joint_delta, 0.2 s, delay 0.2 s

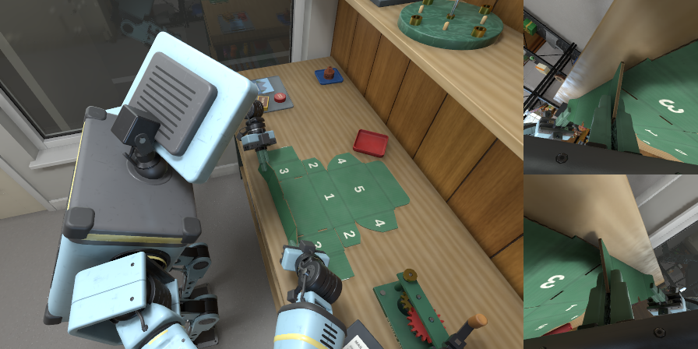R joints 131 65 -104 121 -55 44 -28, 450 -148 48, 2 76 -65, -91 28 30, 3. L joints 127 66 -100 121 -56 45 -27, 450 154 48, 2 -76 -65, 91 29 -30, 3. Torso joints 300. Base. Camera 294 -489 816, 14 62 -77, 97 -26 -4

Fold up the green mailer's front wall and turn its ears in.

R457478562466502581205497 L464474554466500581208497 B500500500
